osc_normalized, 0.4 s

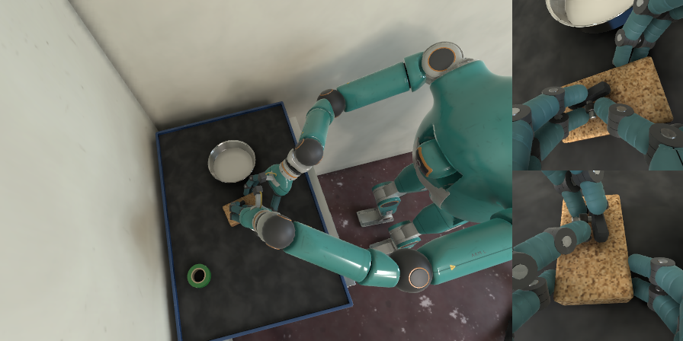R 680 -28 23, 71 15 -68, 20 -98 -1, 58, tips 0 -41 145, 12 33 146, -12 34 146. L 715 -6 51, 30 -57 -76, -92 5 -40, 4, tips 0 6 145, 12 -17 147, -12 -15 147. Camera 675 286 888, -2 -43 -90, -97 23 -8

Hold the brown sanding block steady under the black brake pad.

[0.000, 0.000, 0.000, 0.000, 0.000, 0.000, 0.33, 0.000, 0.010, -0.002, 0.000, -0.010, 0.001, 0.000, -0.008, -0.002, -0.001, 0.004, -0.014, 0.000, 0.000, 0.000, 1.00, 0.000, 0.000, 0.000, 0.000, 0.000, 0.000, 0.000, 0.000, 0.000]
